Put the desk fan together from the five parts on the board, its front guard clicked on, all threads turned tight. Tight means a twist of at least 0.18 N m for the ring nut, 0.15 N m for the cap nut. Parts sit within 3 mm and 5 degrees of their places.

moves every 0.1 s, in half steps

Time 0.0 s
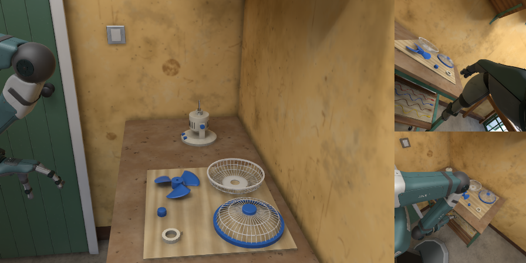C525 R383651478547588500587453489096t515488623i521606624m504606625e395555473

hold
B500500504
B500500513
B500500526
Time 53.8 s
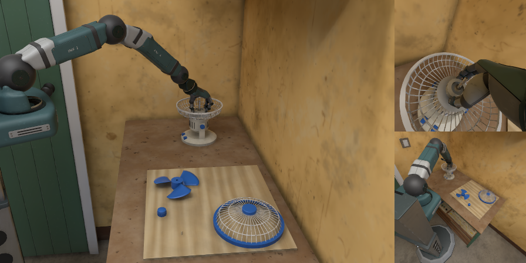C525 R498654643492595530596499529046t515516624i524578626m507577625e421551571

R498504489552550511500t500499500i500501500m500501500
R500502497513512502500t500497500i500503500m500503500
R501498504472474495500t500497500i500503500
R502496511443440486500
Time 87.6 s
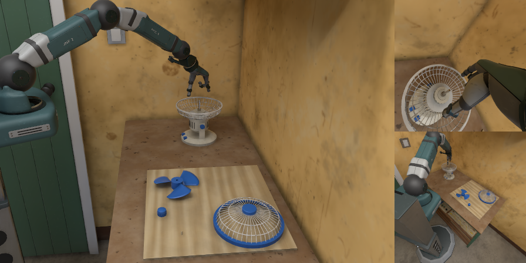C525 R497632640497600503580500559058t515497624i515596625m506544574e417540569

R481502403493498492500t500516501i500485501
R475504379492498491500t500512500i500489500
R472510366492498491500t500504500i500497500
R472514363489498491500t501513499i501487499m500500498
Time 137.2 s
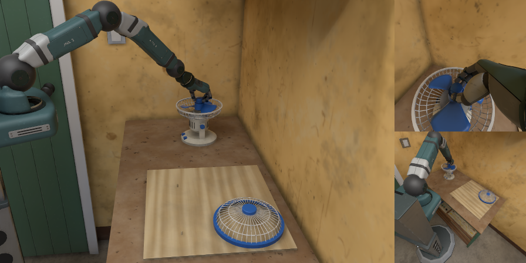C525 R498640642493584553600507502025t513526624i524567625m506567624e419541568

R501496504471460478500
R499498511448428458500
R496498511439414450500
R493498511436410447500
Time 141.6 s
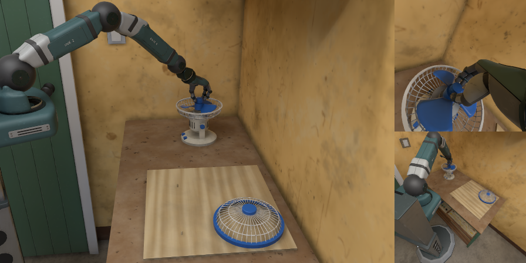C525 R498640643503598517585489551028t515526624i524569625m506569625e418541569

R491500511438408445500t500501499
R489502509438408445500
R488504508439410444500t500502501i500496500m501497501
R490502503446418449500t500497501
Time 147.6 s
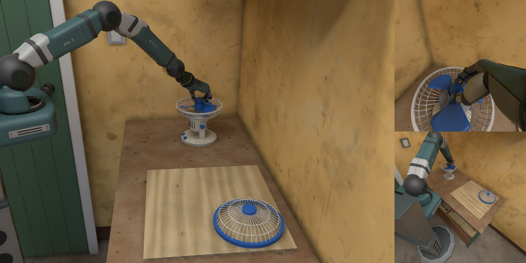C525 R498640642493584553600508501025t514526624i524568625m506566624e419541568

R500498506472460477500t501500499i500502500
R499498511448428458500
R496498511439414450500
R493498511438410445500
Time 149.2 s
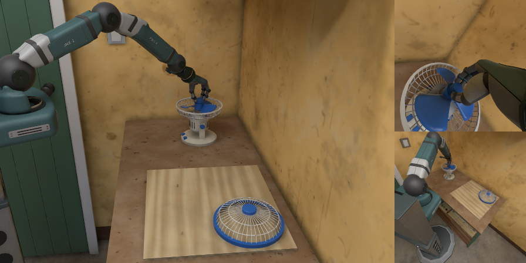C525 R497640643505599513582488557023t515528623i524566625m506566624e418542570

R505504488563588552500t501509498i499495499m500496499
R504502489557580546500t500503500i500498500m500499500
R502500490544560536500t500499500i500502500m500502500
R502498496508512506500t501499500
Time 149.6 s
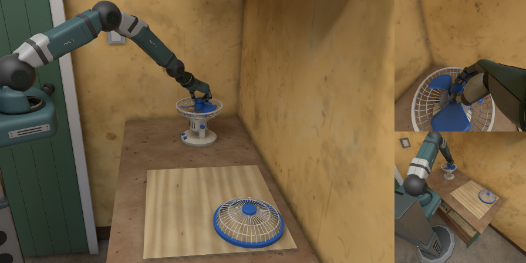C525 R498640642493584553600507502026t514527624i524567626m506567624e419541568

R501498504472462477500m500502500
R499498511448428458500m500501500
R495498512439414450500
R493498511436410447500t500501499
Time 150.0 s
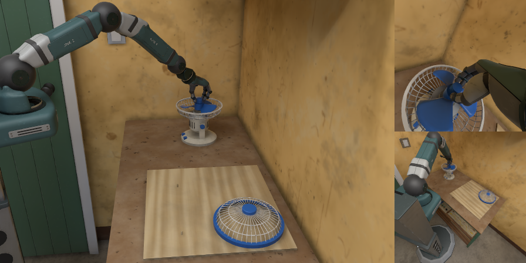C525 R497640643503598518585489551027t515526624i524568625m506568624e418542569

R491500511438408445500
R489502509438408445500
R488502508438408445500t500502501i500496500m500497501
R488500505444418450500
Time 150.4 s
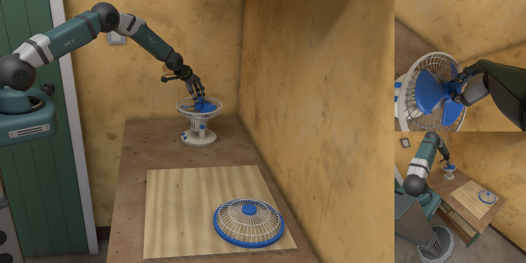C525 R497641643534593489540496592026t515527624i524568625m506568624e416542572

R491500502459438461500t500499501i499500500m500497501
R499500498493488492500t500503499i499498499m500500499
R506500498526540525500t500509497i499495498m500498498
R510500497550574546500t501514496i499493498m500496497
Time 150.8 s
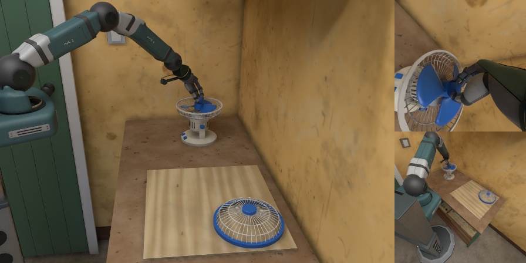C525 R497640643539591488534498594023t514528624i524566625m506567624e416542572

R510498494560588554500t502512497m500495498
R512498492562592555500t503512497i499493498m500494498
R511500491562592555500
R508500488564592553500
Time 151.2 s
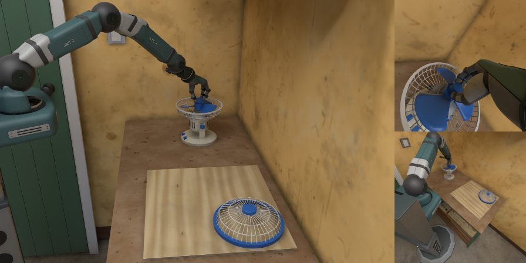C525 R497640643505599513581488557022t515529624i524566625m507566624e418542570

R505504488564590553500t501509498i499495499m500496499
R504502489557580548500t500503500i500498500m500499500
R504498489547566539500t500499500i500501500m500501500
R502498493528540523500t500499500i500502500m500503500
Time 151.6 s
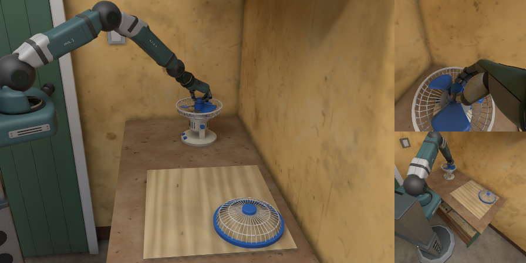C525 R498640642493583555600509499026t514526624i524567625m507567624e419541568

Rm500502500
hold
Rm500499500
R500500500497496497500
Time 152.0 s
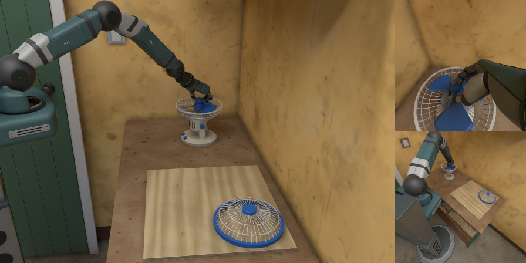C525 R498640642493582557599511496027t514526624i524568625m507568624e419540568

R500500503480472483500t501501499
R499500508461446467500
R499500511445424455500
R496498511439414450500
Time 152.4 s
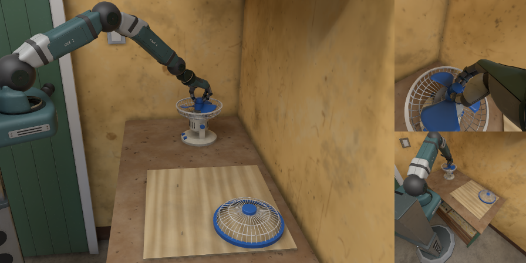C525 R498641643497596529593492536027t515526623i524568625m507568624e419541568

R493498511436410447500
R491500511438408445500
R488502510438408445500
R488502508439410444500t500502501i500496500m500498501
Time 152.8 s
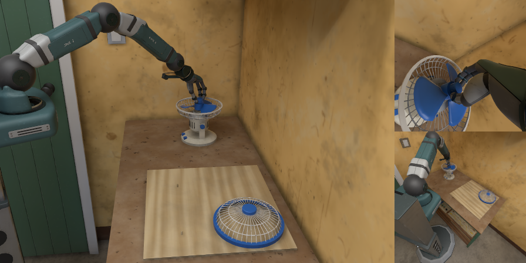C525 R497641643529595492548493588027t515526623i524568625m507568624e417542571

R490500503446418449500m500502501
R491498502459438461500t500500501i499499500m500501501
R497500500492488494500t500505499i499498499m500499499
R506502498525540526500t501510497i499495498m499496498
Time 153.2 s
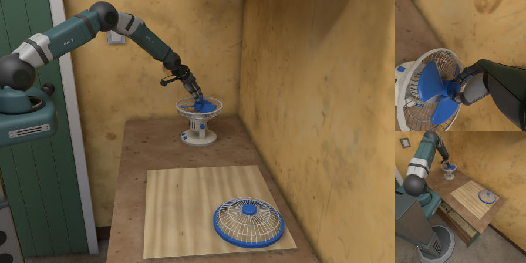C525 R497640643547587486522504597025t515527624i524567625m507568625e415542572

R512500495550574546500t501511497m499495498
R510498494560588554500i499495499
R510498494562592555500m500496499
R511500491562592555500t502510497i499492498m500495499
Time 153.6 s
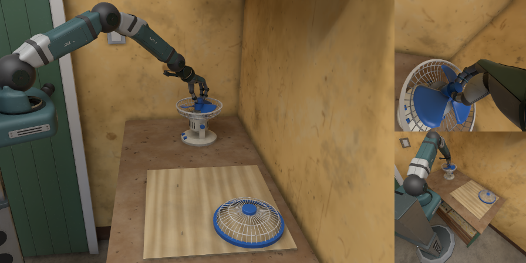C525 R497641643509599508576488564023t514529623i524567625m506566624e418542570

R508500488564592553500
R505502488563588552500t502508498i499494499m500497500
R504500489557580546500t501503500i499498500m500499500
R503498492544562536500t500499500i499502500m500502500
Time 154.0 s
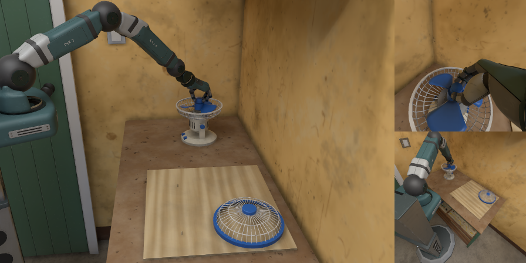C525 R497640642493587549600504508024t514527624i524567626m506566624e419541568

R502498499508512506500t500499500i500503500m500503500
R501500504472460477500
R498500510447428456500i500501500m500501500
R496498511439416450500m500499500
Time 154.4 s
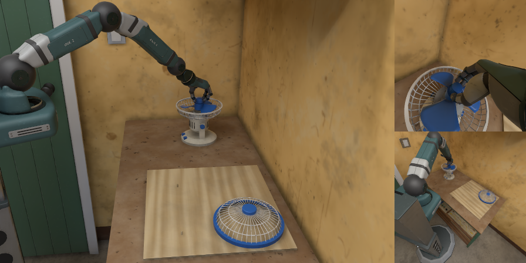C525 R498641643497596529593492536027t514526624i524569625m506568624e419541568

R493496511436410447500
R491500511436408447500
R488502510438408445500
R488504508440410446500t501503500i500496500m501498501
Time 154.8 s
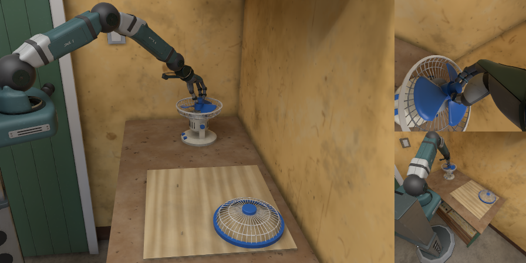C525 R497641643524597495555491583027t514526624i524569625m506567624e417542571

R490500503446418449500i500497500m500500501
R491498502459438461500t502507499i500496499m500498500
R497500500492488494500t501508498m500497499
R504502499526540525500t500506499m500498499
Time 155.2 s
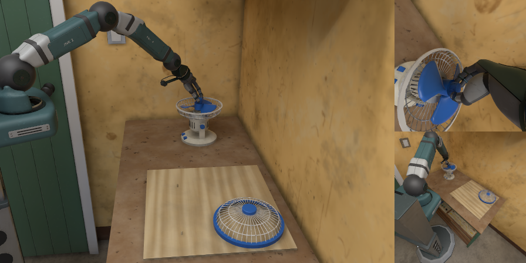C525 R497640643547587486522504597024t515528624i524568625m506567625e415542572

R510500497550574546500t500507498i499496499
R510498494560588554500t501508498m500498499
R512500492561592556500t502509498i499496499m500497499
R511500491562592555500t502510498i499495499m500495499
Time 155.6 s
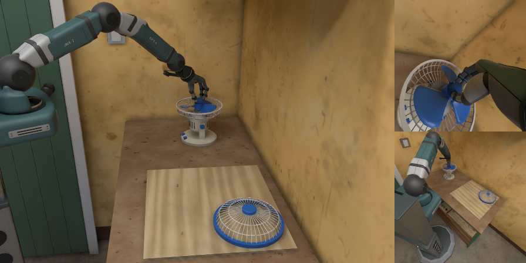C525 R497641643509599508576488564023t514529624i524567625m506567625e418542570

R508502488564592553500t502511497m500495498
R505504488563590552500t502508498i499496499m500497499
R504502489556580547500t501502500i500499500m500499500
R504498489547566539500t500498500i500501500m500502500
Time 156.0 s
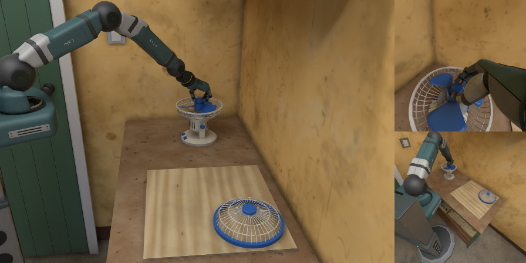C525 R497641642493587549600504508024t514528624i524568625m506567624e419541568

R502496493528540523500t500498500i500502500m500503500
R502498499512516508500
hold
hold
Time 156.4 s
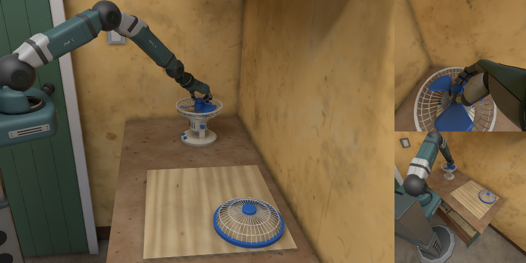C525 R498640642493581558599511496028t513526624i524569625m506569624e419540568

R502498506471472496500
R503498510444442493500
R503498513433420483500
R500500513437408475500t501501500
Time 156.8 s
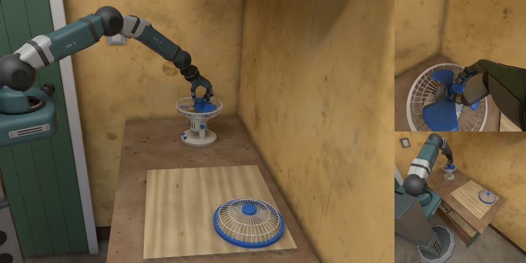C525 R498640643484597520594508534028t514526624i524569625m506569624e420545569

R496498511445402463500
R492498509454400455500
R487500506460400444500t500501499
R485502505467404434500
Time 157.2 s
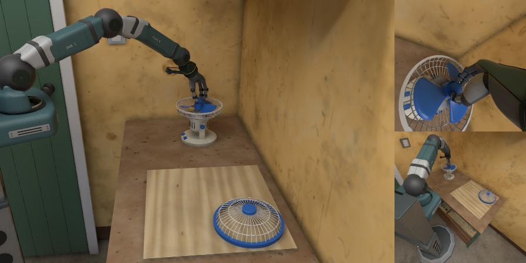C525 R497640643518597486552503586028t515526624i524569625m506569624e419547572

R484504500476418429500
R486504499482436433500t501497501i500494500m500496501
R490502498489462457500i500489500m500490501
Rt501499501i500497500m500498501
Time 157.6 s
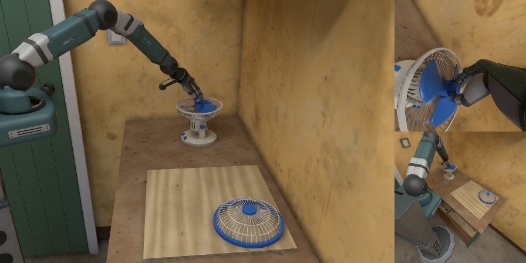C525 R497640644558581491516500599026t515524624i524565626m506565626e415540572

Rt501509499i499498499m500499499
Rt501517496i499495497m500497496
Rt502521494i499492497m500493496
R500502500500500500500t501518495i499490497
R500504500t502519495i498488497m499490497
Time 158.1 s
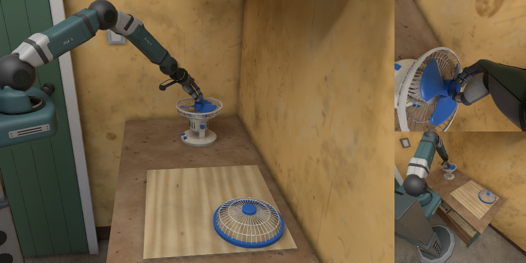C525 R497640643558581491516500599022t515529624i524566625m507566624e415540572

R500506500
R500510500500502503500t502519494
R503514500502506509500
R507514499508524528500
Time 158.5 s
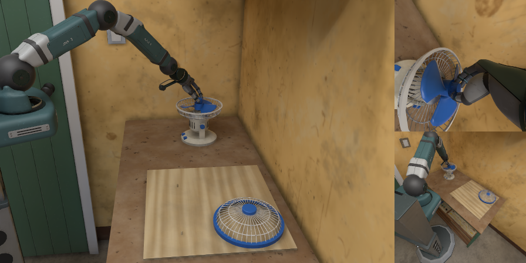C525 R497641643556582491517499599022t514528624i523565625m506565625e415541572

R510512499513542546500
R514512498521562558500
R515510495528574560500
R513510494535580557500
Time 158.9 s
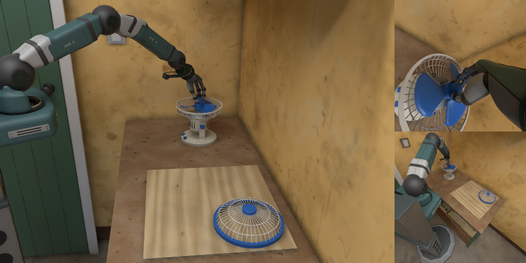C525 R497641644520597490553498584021t514528624i524564625m505565624e418545572

R509512492537580547500
R508510491536568535500
R505510493528550523500
R503510495516528513500
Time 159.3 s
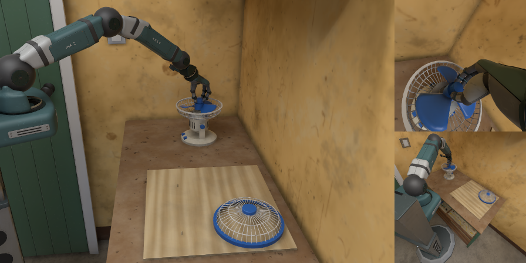C525 R498641643494599511586499551021t515529624i524564625m506565624e419546570

Rm500493498
hold
hold
R500506500490486495500t501510497i499495498m500497499
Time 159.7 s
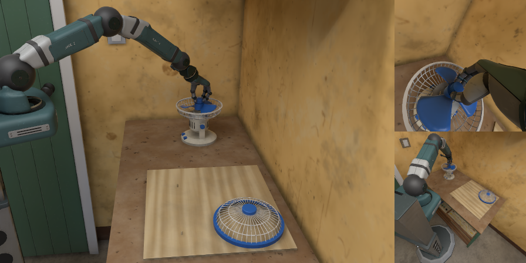C525 R498641643493599514588500547021t516529624i524564625m506564624e420546570

R500504503484474490500t499500500i500499500m500499500
R500498503485476492500t499498500i500502500m500502500
R498492501491484492500i500501500
R494492502483468483500t499498500i500503500m500503500
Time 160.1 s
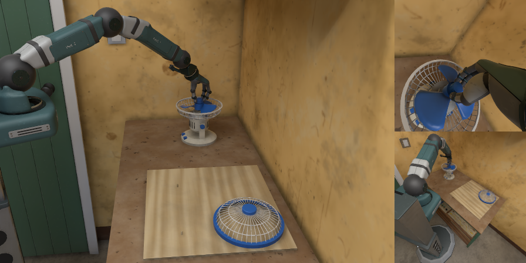C525 R498641643497600504580500560025t516526624i524567625m506566624e419546571

R491494505471442469500
R488498508464424455500m500501500
R488502505465418443500t499505500i500499499m501497501
R487506500471426438500t499510500i500499500m501491501
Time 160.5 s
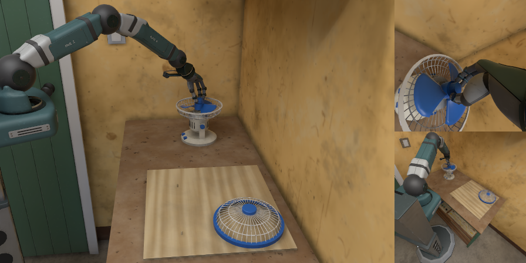C525 R497640643529595487543499590027t516525624i524569625m506567624e417543572

R487506498478440440500t500505499i499497499m501500500
R490504498487464461500t501511497i499493499m500498498
Rt501519493i498489497m499493495
R500504500m499491496
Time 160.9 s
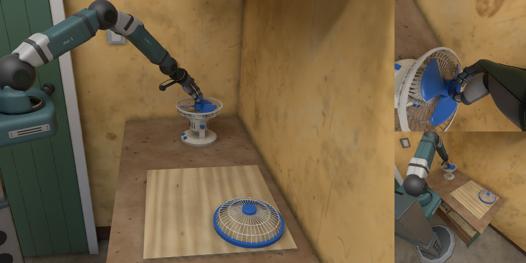C525 R497640643558581491516500599023t515529624i524567625m506567625e415540572

R500506500t502516495i499491498m500492497
R500510500500502503500t502511497i500494499m500495498
R502512499502506509500t502514496i500493499m500494498
R506512500508524528500t502517495
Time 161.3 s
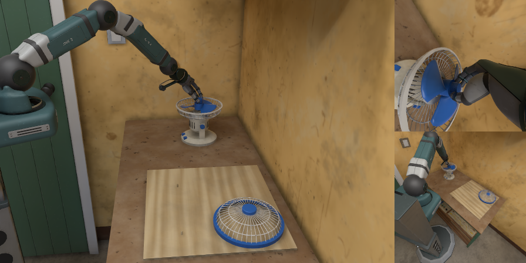C525 R497641643556582491517499598023t515528624i523566625m506566624e415541572

R508512501512542548500t503519494i499492498m500493497
R511510498521560558500
R513510497528574560500t504520494
R513510494535580557500t504519494
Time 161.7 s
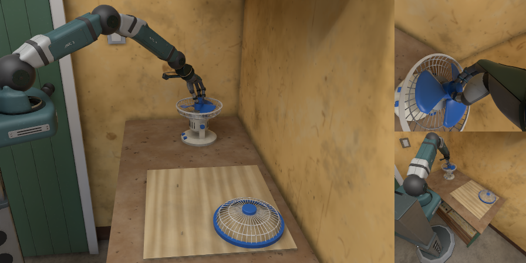C525 R497641644520597490553498585021t515529624i523565625m506566623e418545572

R511510491537580547500
R508510491536568535500
R505510493528550523500
R502508496516528513500
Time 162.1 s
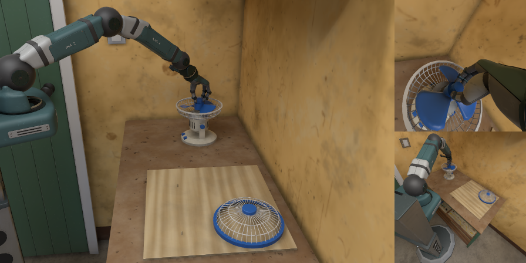C525 R497642643494599511586499551021t516530623i524565625m506566623e419546570

hold
hold
hold
R500506500490486495500t500509498i499496499m500497500
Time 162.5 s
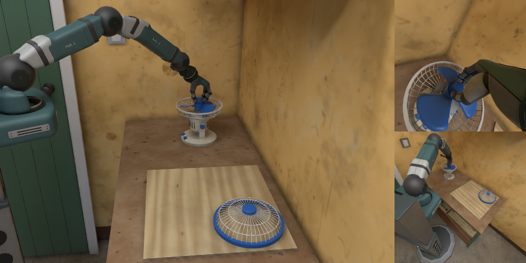C525 R497642643493599514588499547021t516530623i524566625m506566623e419545570

R500502503484474490500t499500500i500499500m500499500
R500496503485478492500t499498500i500502500m500502500
R498492501490484495500t499500500i500501500m500501500
R497490503481468484500t499499500i500502500m500502500
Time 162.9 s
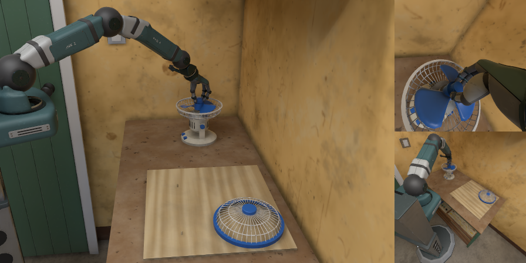C525 R498641643497600505581500559025t517527624i524567625m506567623e419546571

R494494505471442469500
R490498506465424453500
R487502503465418443500t499499500i500494500m500497502
R487504500471426438500i500490500m500492502
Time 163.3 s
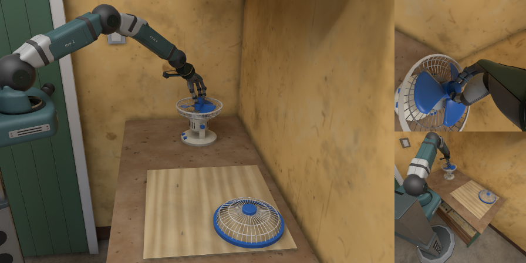C525 R497640643529595488543499590027t516526624i524568625m506568624e417543572

R489506499479440442500i500498500m500491501
R492506497489466462500t500508499i499497499m500501499
R496504495494486484500t501517496i498495497m500499497
R497504497t502522493i498490496m500495495
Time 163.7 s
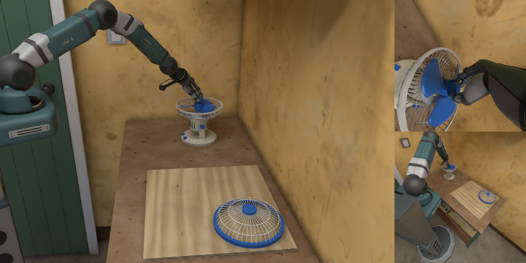C525 R497640643558581491516500599023t516528624i524567626m506567625e415540572

R500508500t501516495i499491497m500494497
R501510502501502504500t501516495i499489497m500492497
R501512502502508509500t502519494i499488497m500491497
R506512500508524528500t502520494
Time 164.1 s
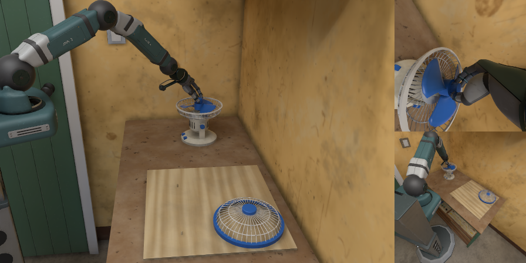C525 R497641643556582491517499598022t515529624i524566625m506566624e415541572

R508512501513542546500
R513512500521562558500i499490498
R513510497528574560500t505521494
R513510494535582557500
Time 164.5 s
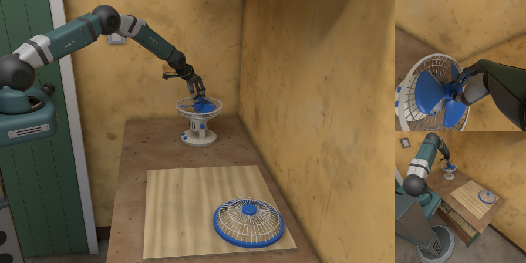C525 R497641644520597490553498585021t514529624i524564625m506565623e418545572

R509512492537580547500
R506510492536566535500
R503510492528550523500
R502510496516528513500
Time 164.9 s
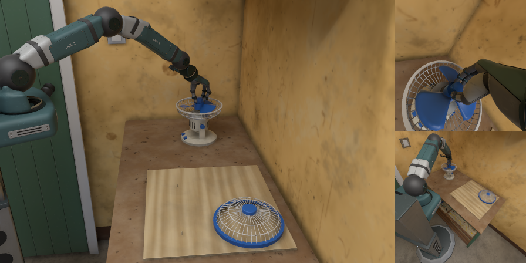C525 R497641643495599511586499551020t516530624i525565625m506565623e419545570

hold
hold
R500508500492488497500t502515496i498492498m500495499
R500506503484474490500t501505499i499497500m500498500
